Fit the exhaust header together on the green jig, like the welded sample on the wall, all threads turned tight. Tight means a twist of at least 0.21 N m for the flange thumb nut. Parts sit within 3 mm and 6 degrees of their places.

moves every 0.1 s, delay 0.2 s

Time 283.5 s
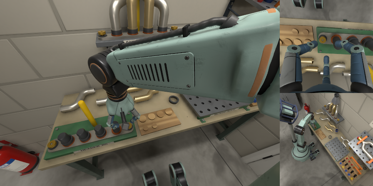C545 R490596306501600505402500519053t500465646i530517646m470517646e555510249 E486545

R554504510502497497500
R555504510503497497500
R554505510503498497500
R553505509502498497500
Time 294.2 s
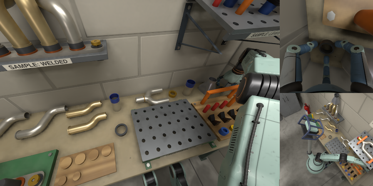C545 R647622384509598515401507510052t500465646i529517645m470517646e592554304 E486545

hold
Rt500504500i499499502m504497500
Ri498499502
Rt500504500m504498500
Rt500504500i498499501m504498500
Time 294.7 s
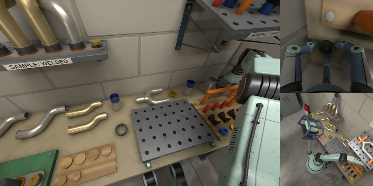C545 R647623384509599515401507510049t500467646i528516645m472516646e592554304 E486545

Ri498499501m504498500
Rt500499500i502502501m504498500
Rt500501500i501501501m501499500
Rt500507498i494497499m508495497
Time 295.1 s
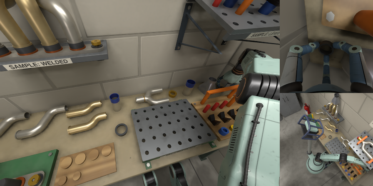C545 R647623384509599515401507510041t500471646i524514645m476514647e592554304 E486545

Rt500513496i486492496m516491493
Rt500516494i482489493m520488490
hold
Ri483491493m519489490
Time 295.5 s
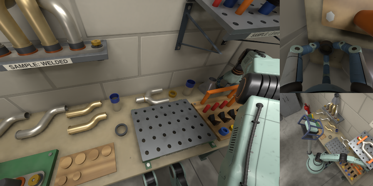C545 R647623384509599515401507510038t500472646i523513645m478513646e592554304 E486545

hold
Rm520490490
hold
R501502500
R501497500
R501491501501500499500
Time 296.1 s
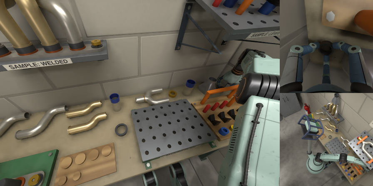C545 R647623384509598515401507510037t500472646i522513644m478513646e592554304 E486545

R501482502505498495500
R501475502510495490500
R499474502512494488500
R498476502513494487500
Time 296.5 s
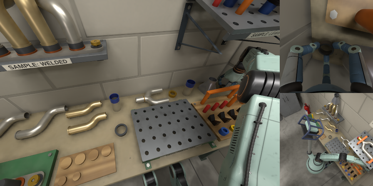C545 R648616385515596523401514507037t500472646i523513645m478513646e587547301 E486545

R496478502513494487500
R494478500513494487500
R491478499513493487500
R487478499513493487500i482490492m519489491
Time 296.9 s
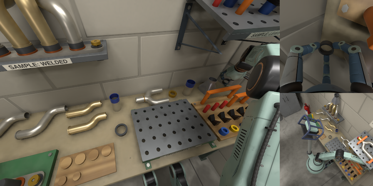C545 R646606386530585543405532503037t500472646i523513645m478513646e577533291 E486545

R480478497512493488500
R473479494512493491500
R467482490510494495500
R464486487507495500500
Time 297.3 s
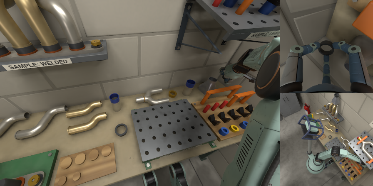C545 R638596385537569562412547500037t500472646i523513645m478513646e566523281 E486545

R459490485504494505500
R455494484501494508500
R453496483499495511500
R453499483498495514500
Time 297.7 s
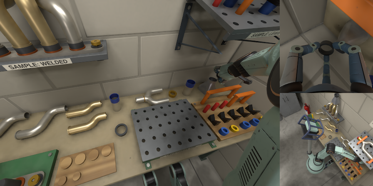C545 R620592379529566569410544497037t500472646i523513645m478513646e557516269 E486545

R453501482496495516500
R455502483495496516500
R455503483494496516500
R454504482494496517500
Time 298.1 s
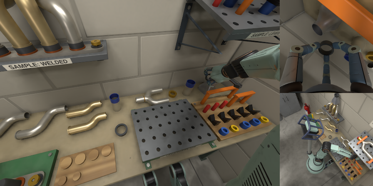C545 R599592371510573567403523490037t500472646i523513645m478513646e551513260 E486545

R453505482493496517500
R451506481492496518500
R452507481491496518500
R452508482491496518500
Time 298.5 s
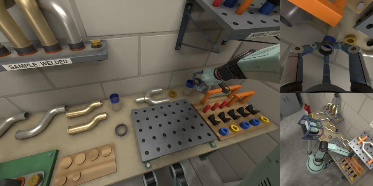C545 R578594363488579560401498484037t500472646i523513645m478513646e547512254 E486545

R452509482491496518500
R451509481490497518500i481490491m519490491
R452510482489497516500
R451511483489497515500
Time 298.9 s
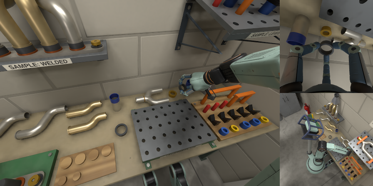C545 R556598354465580549406470482037t500472646i523513645m478513646e546511251 E486545

R451512483490497512500
R451512484490498508500
R455513485491500500500
R461513488493501492500
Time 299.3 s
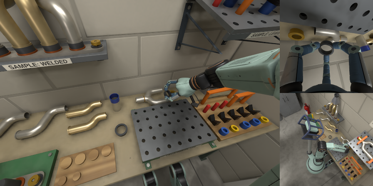C545 R534603346450579536413453484037t500472646i523513645m478513646e547511250 E486545

R473510490496502488500
R485506492497502486500
R490503492498503486500
R492502492498503487500
